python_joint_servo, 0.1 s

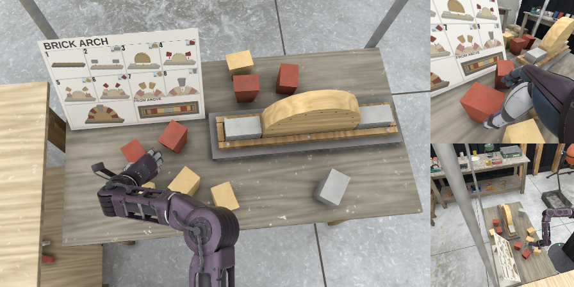R joints 103 25 -124 89 57 -77 159, 627 -152 868, 48 14 -87, 27 -96 -1, 76, tips 13 -5 104, 18 83 105, 3 84 105, -11 84 103, -23 82 89. Torso joints 568. Base. Camera 284 -253 1873, 30 -11 -95, -33 -94 0
arm.servo_j([1.805, 0.430, -2.159, 1.561, 0.997, -1.343, 2.778])
arm.gripper.move(0.076)
arm.move_thumb(0.013, -0.005, 0.104)
arm.move_index(0.018, 0.083, 0.105)
arm.move_middle(0.003, 0.084, 0.105)
arm.move_ring(-0.011, 0.084, 0.103)
arm.move_little(-0.023, 0.082, 0.089)
torso.move(0.568)
base.move(0.000, 0.000, 0.000)

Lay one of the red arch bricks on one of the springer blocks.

arm.servo_j([1.747, 0.397, -2.158, 1.478, 0.973, -1.309, 2.770])
arm.gripper.move(0.074)
arm.move_thumb(0.013, -0.002, 0.104)
arm.move_index(0.018, 0.082, 0.105)
arm.move_middle(0.003, 0.083, 0.105)
arm.move_ring(-0.011, 0.082, 0.103)
